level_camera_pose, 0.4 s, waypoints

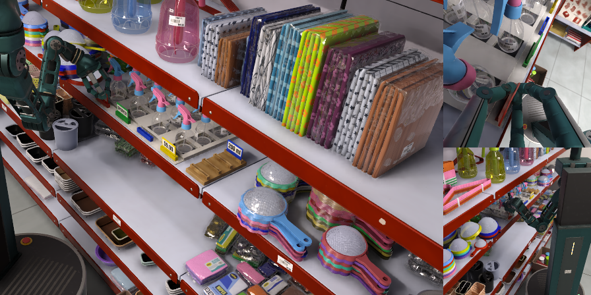R -334 902 1615, 57 74 -36, -68 18 -71, 2, tips 0 -11 153, 7 4 152, -7 4 151. Base. Camera 1315, 6 56 83, 99 -12 0
R417725654557574464432518429002t500500500i500500500m500500500 B500500500

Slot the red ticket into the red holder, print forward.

R417725654557574464432518429008t500497499i503501500m497501500
